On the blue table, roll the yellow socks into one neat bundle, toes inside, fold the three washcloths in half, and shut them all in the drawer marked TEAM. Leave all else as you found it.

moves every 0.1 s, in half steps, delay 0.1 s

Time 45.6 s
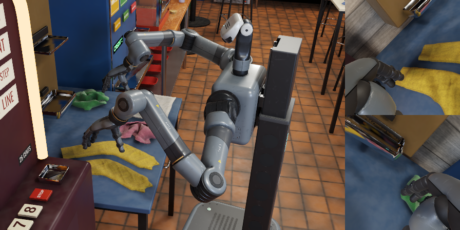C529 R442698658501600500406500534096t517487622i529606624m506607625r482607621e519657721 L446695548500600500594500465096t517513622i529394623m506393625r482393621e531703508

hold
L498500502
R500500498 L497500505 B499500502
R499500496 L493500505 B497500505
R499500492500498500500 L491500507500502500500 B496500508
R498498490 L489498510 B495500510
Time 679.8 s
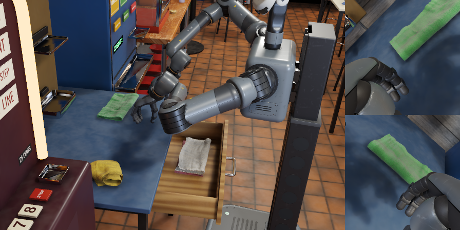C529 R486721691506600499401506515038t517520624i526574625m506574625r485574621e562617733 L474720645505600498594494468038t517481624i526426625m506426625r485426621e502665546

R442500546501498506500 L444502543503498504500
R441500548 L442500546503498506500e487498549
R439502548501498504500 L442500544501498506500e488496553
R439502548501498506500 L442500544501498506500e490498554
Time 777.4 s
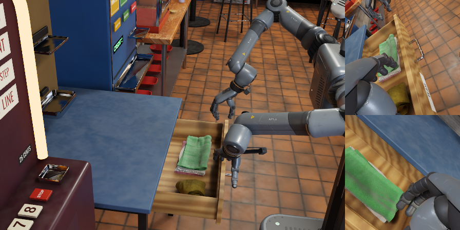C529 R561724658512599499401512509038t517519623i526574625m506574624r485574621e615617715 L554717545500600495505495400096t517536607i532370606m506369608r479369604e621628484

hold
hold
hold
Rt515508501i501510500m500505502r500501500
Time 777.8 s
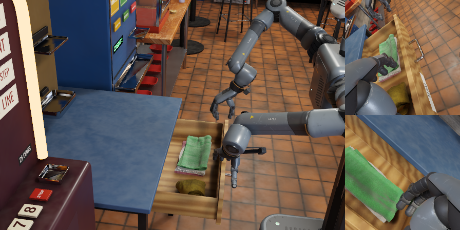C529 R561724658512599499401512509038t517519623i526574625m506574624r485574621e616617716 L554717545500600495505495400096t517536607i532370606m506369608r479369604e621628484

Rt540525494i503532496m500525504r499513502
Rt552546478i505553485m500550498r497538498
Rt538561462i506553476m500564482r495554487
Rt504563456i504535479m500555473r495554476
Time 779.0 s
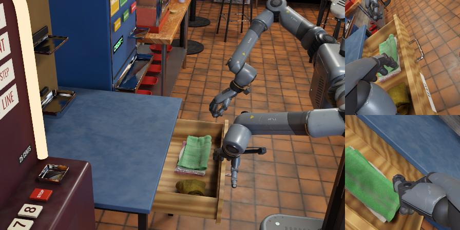C529 R561724658512599499401513509000t555582594i524547592m506557610r486566614e615617716 L554717545500600495505495400096t517536607i532370606m506369608r479369604e621628484

Rt493494502r500497477
Rt497497501i500500498m500500494r500500493
R502500498t498500498i500500498m500501496r500501495
R510502486t498499500r500501495
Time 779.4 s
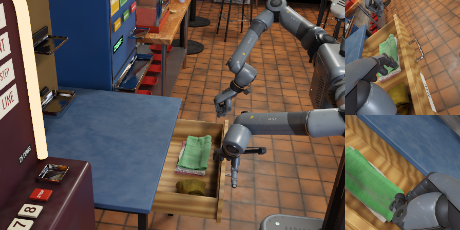C529 R561724658512599499401512509000t540565602i525542566m506539567r487536563e615617716 L554717545500600495505495400096t517536607i532370606m506369608r479369604e621628484

R520504471t498499501
R531510453500500502500t499499501m500500499
R541516439501500504500t499499500i500500499
R544524430t499500500
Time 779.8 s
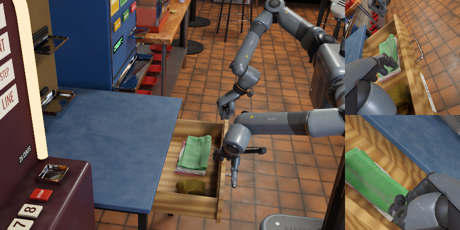C529 R565725652512599499401512509000t539564602i525542565m506540565r487537559e612618713 L554717545500600495505495400096t517536607i532370606m506369608r479369604e621628484

R547530426500500502500
R545534424501500504500
R543538426t499501500
R541544427499500506500
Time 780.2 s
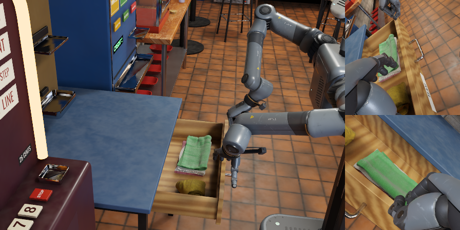C529 R576732635509600500401509509000t538563602i525542565m506540564r487537559e596627700 L554717545500600495505495400096t517536607i532370606m506369608r479369604e621628484

R539548427499502508500
R539556427499502508500
R534564432502504510500t499501499
R524572446502504510500
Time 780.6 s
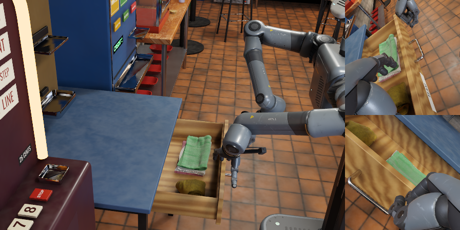C529 R583742621505600500401505510000t538563602i525542565m506540564r487537559e588639687 L554717545500600495505495400096t517536607i532370606m506369608r479369604e621628484

R514576459500502510500
R504576475500500510500
R502572486502500510500
R501560494501500508500
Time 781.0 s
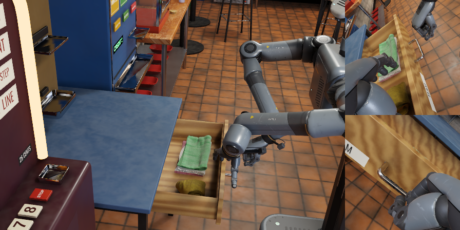C529 R586758611497600500401497512000t538564602i525542564m506540564r487537559e585657673 L554717545500600495505495400096t517536607i532370606m506369608r479369604e621628484

R499544496499500506500e503526471
R500524498e500510478
Ri500501500
Rt499500500
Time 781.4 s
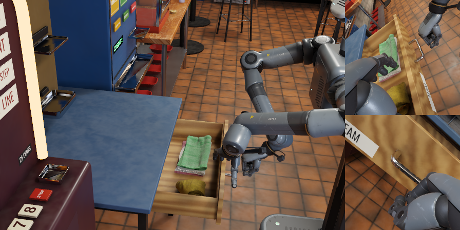C529 R586768610493600501401493512000t538564602i525542564m506540564r487537559e586664667 L554718545500600495505495400096t517536607i532370606m506369608r479369604e621628484

hold
R498500502
R492502503
R485504504
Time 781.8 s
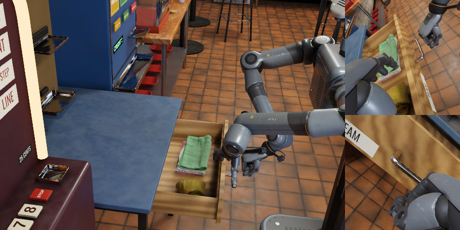C529 R586768610493600501401493512000t537563602i525543564m506540564r487537559e586663667 L554717545500600495505495400096t517536607i532370606m506369608r479369604e621628484

R475506506
R466506505i500499500
R460504506500500502500
R457500507
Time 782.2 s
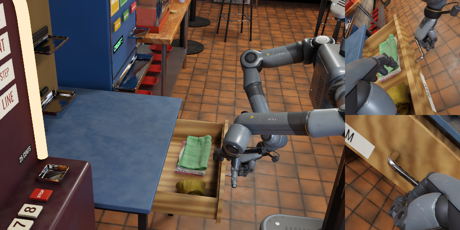C529 R580769611493600501401493512000t537563602i525543564m506540564r487537559e586662668 L554717545500600495505495400096t517536607i532370606m506369608r479369604e621628484

R445500509501500504500
R439498510m500501502
R438498508500500500500m500502503
R440496507500500500500m500502504
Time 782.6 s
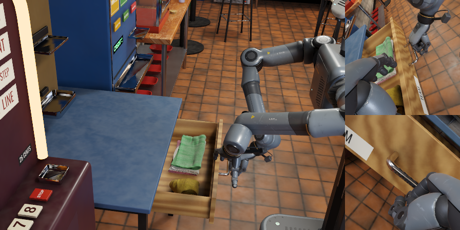C529 R572770612490600501401490512000t537563602i525542564m506539562r487537559e586661669 L554717545500600495505495400096t517536607i532370606m506369608r479369604e621628484

R442496507500500502500t500502499
R440496507m500502503
R438496508m500502503
R438494508502500500500m500502504
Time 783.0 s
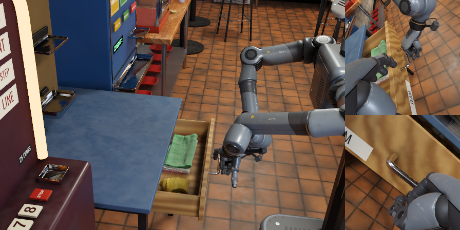C529 R561770614489599501401488512000t538563602i525542564m506539563r487537559e585659670 L554717545500600495505495400096t517536607i532370606m506369608r479369604e621628484

R440494507502498502500t499501500m500502504
R440494505500498502500
R440494505m500503504
R440494507500500500500t500501499m500503505
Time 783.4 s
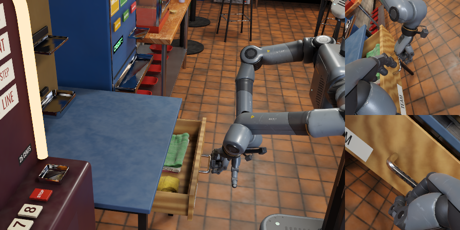C529 R551770615487599501402487512000t537563603i525542565m506540564r487537559e585658670 L554717545500600495505495400096t517536607i532370606m506369608r479369604e621628484

R440494507502500502500
R440494507
R440492505500498502500
R440492505500498502500
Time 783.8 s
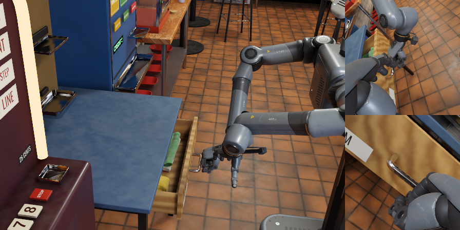C529 R542770616485599502402485513000t538563602i525542565m506540565r487537559e585659669 L554717545500600495505495400096t517536607i532370606m506369608r479369604e621628484

R440494507
R442492507502500502500
R442492507m500502503
R442492507500498502500
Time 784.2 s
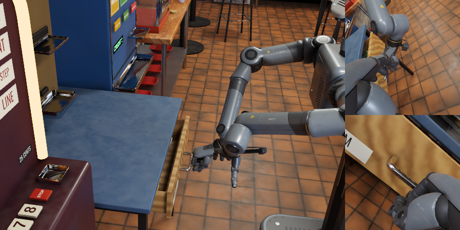C529 R530770618483598502402482513000t538563602i525542565m506540565r487537559e585660668 L554717545500600495505495400096t517536607i532370606m506369608r479369604e621628484

R444492507500498502500
R450492506
R458492505
R468492503m500502502
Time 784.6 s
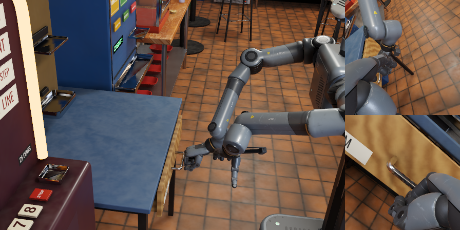C529 R522769619481598502403481512000t538563602i525542565m506540565r487537559e585661666 L554717545500600495505495400096t517536607i532370606m506369608r479369604e621628484

R478492503502498500500t499501499
R486494502
R488494502500500500500
hold
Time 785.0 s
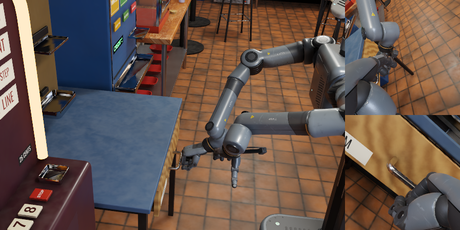C529 R521769619480598502403480512000t538563602i525542565m506541564r487537559e585661666 L554717545500600495505495400096t517536607i532370606m506369608r479369604e621628484

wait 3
R486494502m500501503
R482494503
R480494503
R478494503
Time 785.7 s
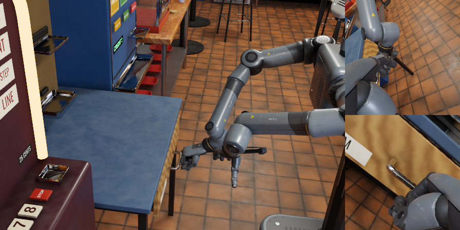C529 R520769619480598502403480512000t537563602i525542565m506540564r487537559e585662666 L554717545500600495505495400096t517536607i532370606m506369608r479369604e621628484

R474494504
R472494504
R472494504m500502504
R474494504
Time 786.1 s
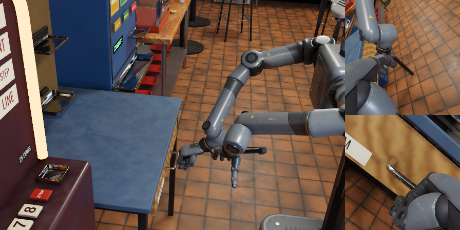C529 R516769619480598502403480512000t537563602i525542565m506540564r487537559e586662665 L554717545500600495505495400096t517536607i532370606m506369608r479369604e621628484

R474494504
R476494504
R478494503
R482494503m500503503
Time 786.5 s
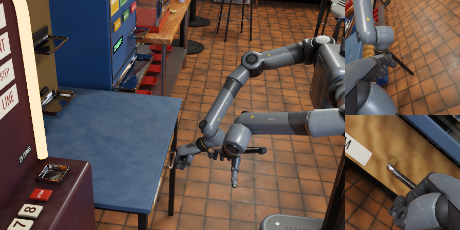C529 R514769620480598502403480512000t537563602i525542565m506540565r487537559e586663664 L554717545500600495505495400096t517536607i532370606m506369608r479369604e621628484

R486494502
hold
hold
R486494502
R484494503
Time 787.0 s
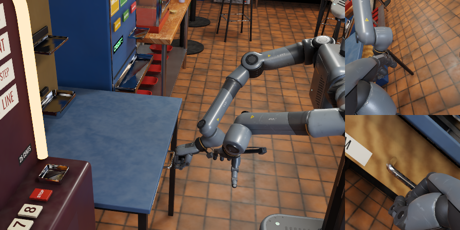C529 R513769620480598501403480513000t537563602i525542565m506541564r487537559e586664663 L554717545500600495505495400096t517536607i532370606m506369608r479369604e621628484

hold
hold
hold
R488494502
R486494502
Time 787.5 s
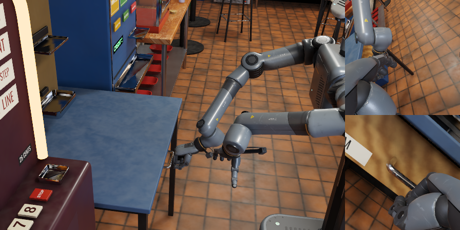C529 R512769620480598501403480513000t537563602i525542565m506541565r487537559e586664663 L554717545500600495505495400096t517536607i532370606m506369608r479369604e621628484

R486494502
Rm500502504
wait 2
R488494502m500501503
R486494500
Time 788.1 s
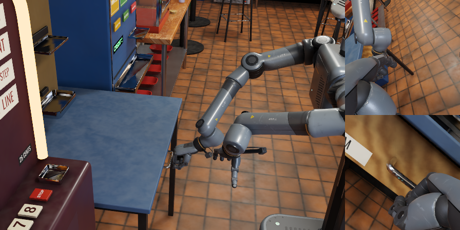C529 R511769620480598501403480513000t537563602i525542565m506540565r487537559e586664663 L554717545500600495505495400096t517536607i532370606m506369608r479369604e621628484

R486494500
R490494502502498498500m500502503
hold
Ri500501500
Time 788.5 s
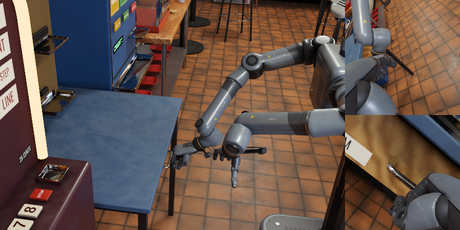C529 R510769620480598502403480512000t537563602i525543564m506540565r487537559e586664663 L554717545500600495505495400096t517536607i532370606m506369608r479369604e621628484

hold
R488494502
R486494502
Rm500503502
Ri500499500
hold
